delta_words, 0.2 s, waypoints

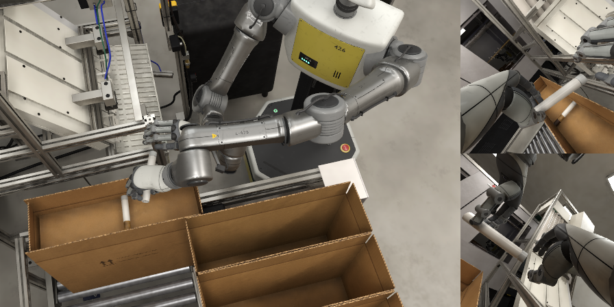R -199 1232 574, -92 40 -3, -40 -92 1, 42, tips 14 22 134, 24 80 136, 7 79 136, -12 80 131. L -207 1222 433, -18 98 -8, 98 17 -12, 16, tips 16 -32 134, 24 -65 135, 6 -65 135, -12 -63 131. Camera 2368, 1 91 40, 100 -1 0

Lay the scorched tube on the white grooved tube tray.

R left 13 down 21 near 8 tipnear 3 ccw 7 tipright 1t500500500i500500500m500500500r500500500 L right 18 down 6 near 6 tipnear 6 cw 7 tipright 4 close 15t500486496i499507498m500503498r500502499
